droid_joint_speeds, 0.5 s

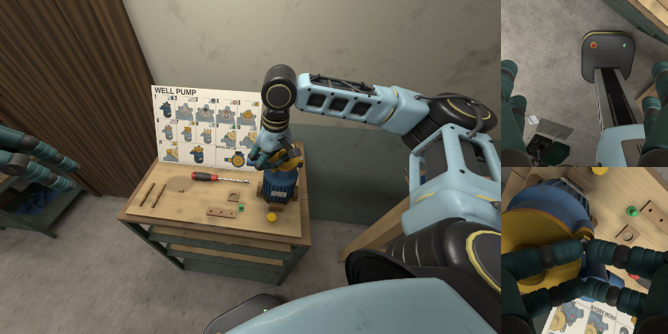R joints 93 61 -84 118 95 -97 -38, 416 -225 1008, -1 0 -100, -8 100 0, 0, tips 19 -9 109, 19 8 109, -19 6 107, -19 -6 108. L joints 152 49 -116 109 -46 101 -35, 362 196 1205, 0 0 -100, 0 -100 0, 112, tips 19 66 131, 19 -66 131, -19 -66 131, -19 66 131. Torso joints 693. Base. Head -24 49. Camera 125 -32 1391, 60 -27 -75, -41 -91 0

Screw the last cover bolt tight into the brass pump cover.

[-0.07, -0.04, 0.09, 0.07, -0.01, -0.03, -1.70, 0.89, 0.000, -0.013, 0.001, 0.000, 0.015, 0.002, 0.000, 0.017, 0.003, 0.000, -0.016, 0.003, 0.00, 0.00, 0.00, 0.00, 0.00, 0.00, 0.00, 0.00, 0.000, 0.000, 0.000, 0.000, 0.000, 0.000, 0.000, 0.000, 0.000, 0.000, 0.000, 0.000, 0.000, 0.000, 0.000, 0.000, 0.00, 0.00]
